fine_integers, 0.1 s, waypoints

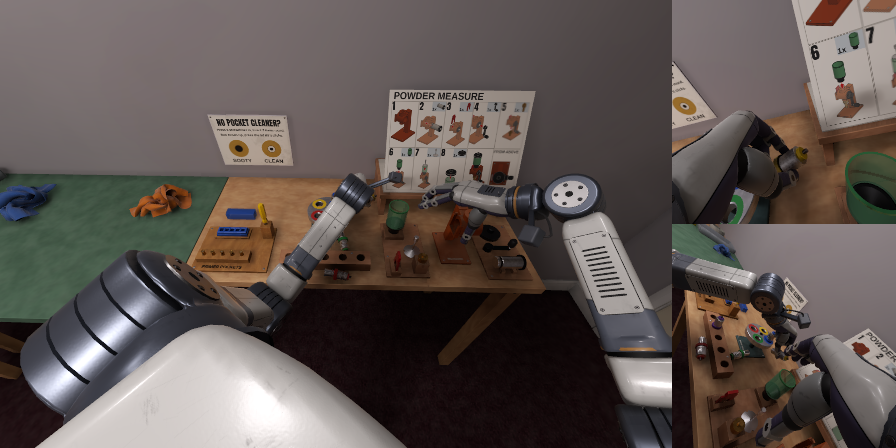R 579 149 1055, -1 34 -94, -1 94 34, 96, tips 15 -12 123, 21 106 124, 4 106 125, -13 107 122, -28 104 102. L 633 397 939, 41 -6 -91, -56 -80 -20, 10, tips 15 -29 125, 16 -64 126, 7 -44 63, -10 -41 57, -22 -41 52. Base. Head 42 47. Camera 111 53 1484, 51 46 -73, 67 -74 0
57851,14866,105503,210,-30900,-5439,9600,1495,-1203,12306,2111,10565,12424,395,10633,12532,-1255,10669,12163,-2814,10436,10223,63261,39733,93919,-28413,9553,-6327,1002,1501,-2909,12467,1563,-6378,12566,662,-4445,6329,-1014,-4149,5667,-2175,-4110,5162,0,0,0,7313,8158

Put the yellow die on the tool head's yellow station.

57676,14859,105532,212,-30916,-5433,9600,1492,-1200,12307,2112,10562,12425,393,10631,12533,-1256,10666,12164,-2815,10434,10224,60317,40336,96338,-28531,8879,-9481,0,1703,-5075,11772,1901,-4401,11808,662,-4470,6316,-1052,-4182,5642,-2118,-4047,5201,-13,18,1,7295,8158
